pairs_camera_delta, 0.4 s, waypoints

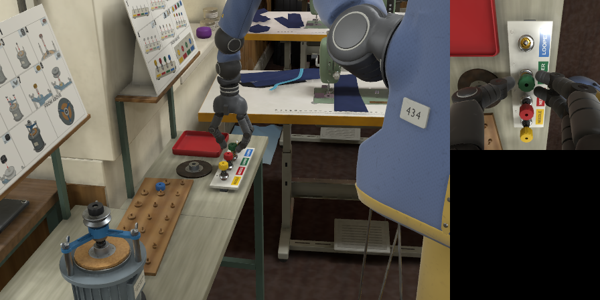R 22 -20 1986, 4 90 44, 95 9 -28, 33, tips 0 -28 177, 15 27 178, -15 27 178. Base. Camera 936, -4 -90 -44

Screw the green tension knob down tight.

position x=+0 y=+1 z=-2 rotation rx=-1.9 ry=-41.3 rz=-20.4 grip=-1 thumb thumb_x=+0 thumb_y=+0 thumb_z=+0 index index_x=+0 index_y=-1 index_z=+0 middle middle_x=+0 middle_y=+0 middle_z=+0 | base forward=+0 left=+0 turn_left=+0.0
